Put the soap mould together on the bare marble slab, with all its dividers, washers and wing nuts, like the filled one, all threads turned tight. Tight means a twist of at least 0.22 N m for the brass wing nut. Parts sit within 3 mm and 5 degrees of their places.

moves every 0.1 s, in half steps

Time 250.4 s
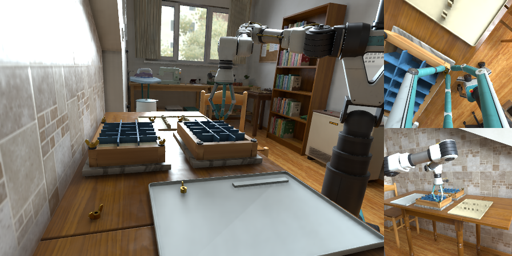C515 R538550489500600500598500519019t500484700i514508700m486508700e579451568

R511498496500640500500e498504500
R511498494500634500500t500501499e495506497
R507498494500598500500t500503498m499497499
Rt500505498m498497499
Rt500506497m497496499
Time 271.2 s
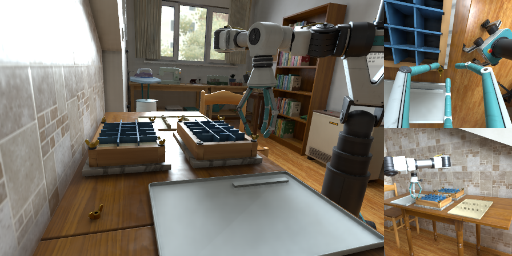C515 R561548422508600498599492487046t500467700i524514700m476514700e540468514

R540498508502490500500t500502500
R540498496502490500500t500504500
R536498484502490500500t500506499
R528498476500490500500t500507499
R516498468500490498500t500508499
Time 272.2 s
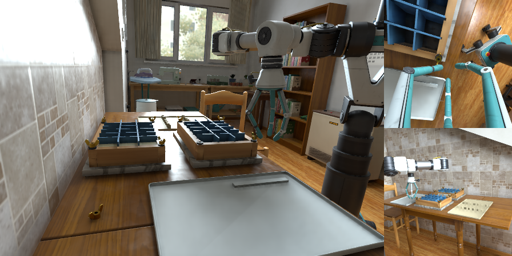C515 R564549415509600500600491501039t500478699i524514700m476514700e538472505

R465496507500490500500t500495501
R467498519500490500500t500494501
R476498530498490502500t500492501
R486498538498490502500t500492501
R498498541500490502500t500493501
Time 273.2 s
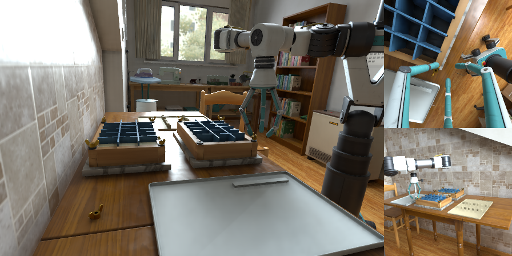C515 R562549425508600501598492516047t500466700i525514700m476514700e540468514

R535498491500490500500t500506500
R528498480500490500500t500507499
R519498482t500508499
Rt500508498
hold
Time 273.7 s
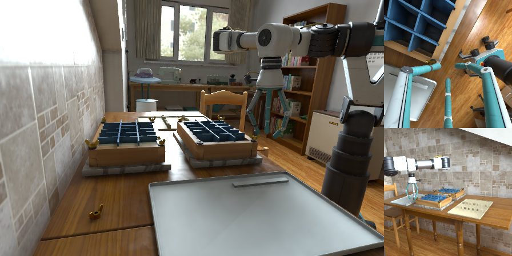C515 R566549423508600502598492520043t500473700i524514700m476514700e539470510

Rt500504499
hold
R504496497
R505496493500498500500t500501500
R505496483500494500500t500499500
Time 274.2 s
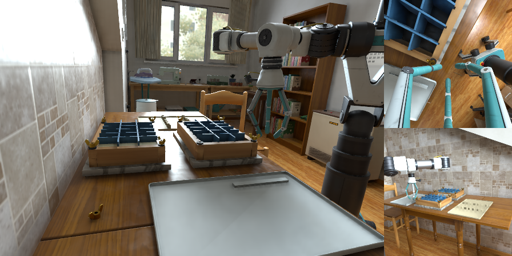C515 R567549422508600502597492521041t500475699i525514700m476514700e539470510

R500498473500492500500
R493498469500490500500
R482498471500490500500t500498501
R472496481500490500500t500497501
R466496493500490500500t500495501
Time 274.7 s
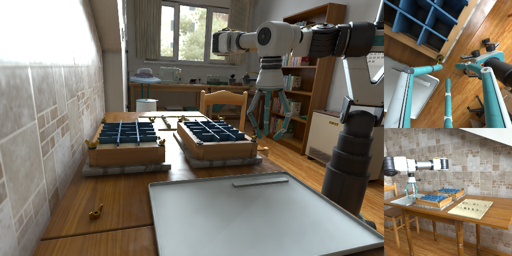C515 R564549417509600503596491527040t500477699i524514700m476514700e538472505

R464498505498490500500t500494501
R467498517498490502500t500493501
R473498528498490502500t500494501
R483498536500490502500t500495501
R494498540500490500500
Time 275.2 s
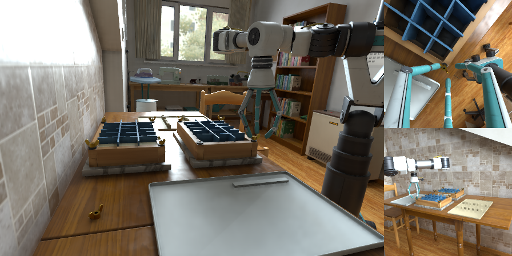C515 R558549421508600503594492534045t500470700i525514700m476514700e539470509

R506498540500490500500
R520498537500490500500
R531498528500490500500t500502499
R536498517502490500500t500503499
R538498504502490500500t500505499
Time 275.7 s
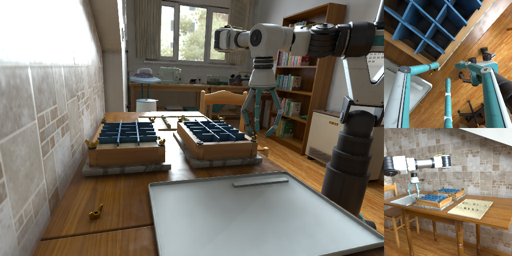C515 R562549427508600503591492541047t500466700i525514700m476514700e540467515

R537498492502490500500t500506499
R533498481500490500500t500508499
R525498472500490500500t500508499
R513498467500490500500t500507499
R502498463500490500500t500505499
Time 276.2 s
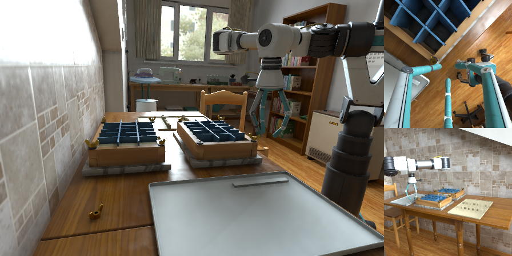C515 R566549423507600505588491546041t500476699i525514700m476514700e539470509

R489496466500488500500
R476496472498488500500
R468496484498490500500t500496501
R465498497498490500500t500494501
R465498509500490500500t500492502
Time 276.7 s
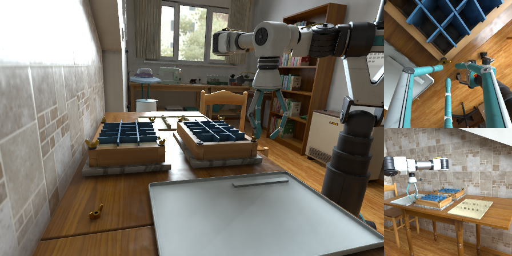C515 R561549419507600505584491553040t500477698i525514700m476514700e538472505

R468498521500490500500t500492502
R476498532500490500500t500493501
R489498537500490500500
R497494535500492502500
R501486522
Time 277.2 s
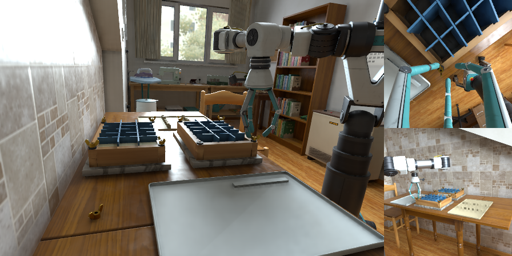C515 R557549425507600505580491559046t500468700i525514700m476514700e539469511

R497478505497498505500t500502500
R493472485492500510500t500503500
R493472475489500515500t500504500
R495480478
hold
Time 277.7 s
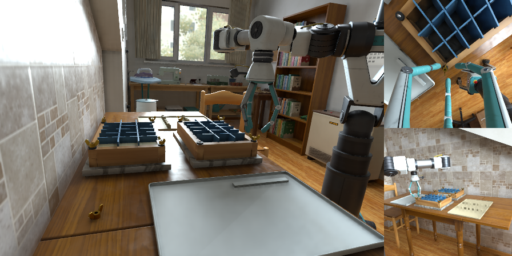C515 R555545422500600500580500559044t500471700i525514700m476514700e539468512

hold
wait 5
R502500500
hold
hold
hold
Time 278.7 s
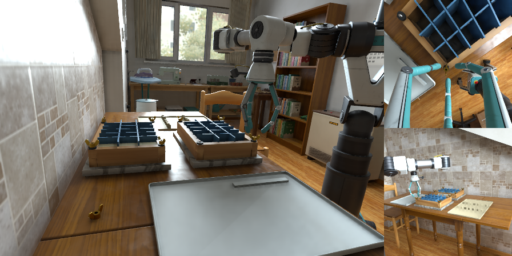C515 R555545421500600500580500559044t500471700i525514700m476514700e539469512

hold
Rt500513500i489494500m511494500
hold
hold
hold
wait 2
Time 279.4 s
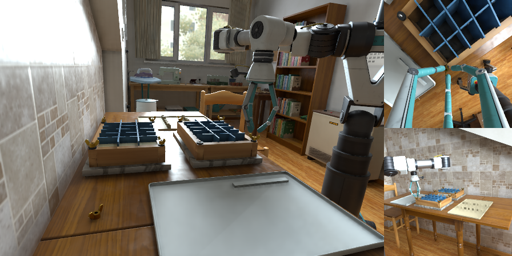C515 R555545421500600500580500559018t500484700i514508700m487508700e539469512

hold
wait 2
R500500502498452500500
R498506502498414500500
R498514502498414500500
R500518500500446502500
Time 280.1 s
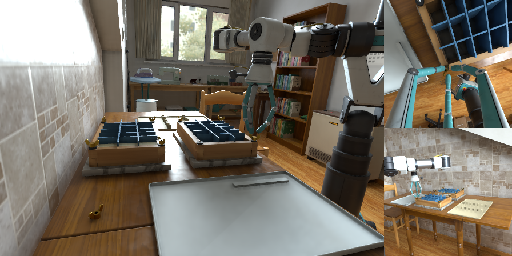C515 R554547421500600499553501585018t500484700i514508700m487508700e540468512

R502520500
R504520501500502500500
R505512503500544500500
R507506505500588500500
R511500504500620500500
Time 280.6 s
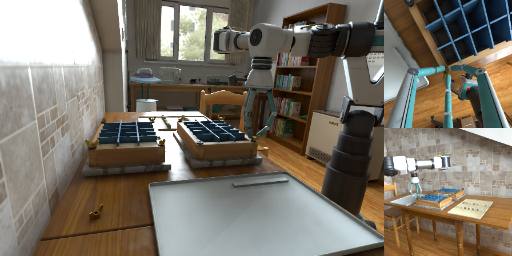C515 R555550422500600500571500571018t500484700i514508700m487508700e539469512

R513498501500634500500
R514498499498638500500
R512498498500634500500t500502499m500499500
R510498498500598500500t500503498m498498500
R506496499500556500500t500505498m497496500
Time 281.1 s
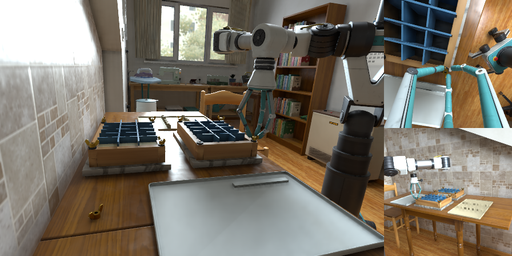C515 R556550421500600500600500493019t500483699i514508700m488509700e539470511

Rt500506498m496496499
Rt500506498m496495499
Rt500506499
Rm498497500
R504496499500524500500
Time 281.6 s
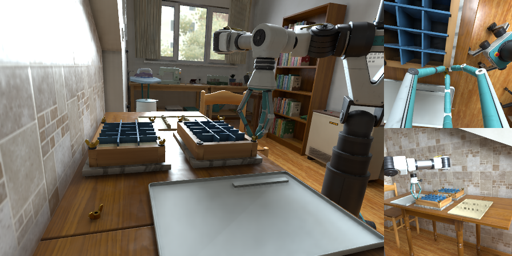C515 R556550421500600500599500487018t500486699i514508700m485507699e539470511

R507496496500566500500
R509498494500606500500
R509498492500632500500
R508496490500640500500
R506496489498644500500
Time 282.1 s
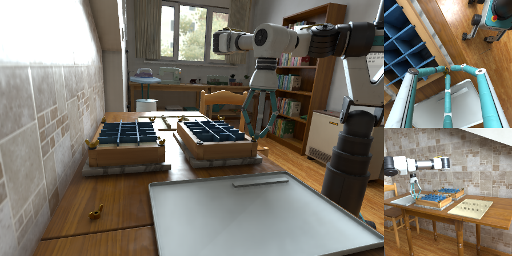C515 R557550420500600500570500429018t500486700i514508700m486508699e539471510

R504496489498644500500t500499500m501500501
R502498489498644500500t500499500m501500501
R498498492500644500500
R499498494500644498500t500505498m497496501
R499498496500620498500t500509497m492493501
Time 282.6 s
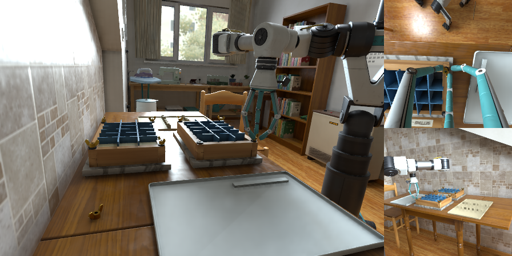C515 R556550418500600500468500405020t500481700i514508700m492511700e538472508

R502498498500578500500t500512496m487490501
hold
hold
Rt500504500m495496500
Rt500506500m492493500
R504498499498506498500t500509500m488490500
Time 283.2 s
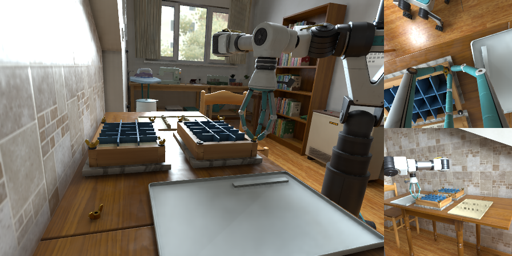C515 R556550418499600500447500415020t500481701i514508700m491511699e538473507

R504498497498532498500t500512498m485487500
R502498498498564500500t500515496m484488500
R500498498500588500500t500517494m483488501
R498498498500594500500
R498498498498572500500
